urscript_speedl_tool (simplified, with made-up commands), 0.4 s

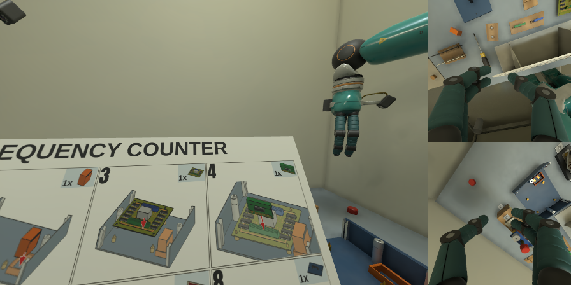R 341 57 381, -1 100 0, -55 -1 -84, 39, tips 0 -29 146, 12 28 146, -12 28 147. L -296 -41 144, -1 100 -1, 97 1 -24, 29, tips 0 23 145, 12 -22 147, -12 -23 146. Base. Camera 276, 0 11 99, 100 0 0

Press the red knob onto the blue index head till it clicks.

right: speedl(in_tool([0.066, -0.114, 0.207, 0.01, -0.02, 0.89]), a=5)
right: rq_move(175)
right: set_thumb([0.000, 0.000, 0.000])
right: set_index([0.000, 0.000, 0.000])
right: set_middle([0.000, 0.000, 0.000])
left: speedl(in_tool([0.000, 0.000, 0.000, 0.00, 0.00, 0.00]), a=5)
left: rq_move(197)
left: set_thumb([0.000, 0.000, 0.000])
left: set_index([0.000, 0.000, 0.000])
left: set_middle([0.000, 0.000, 0.000])
set_base([0.000, 0.000, 0.000])
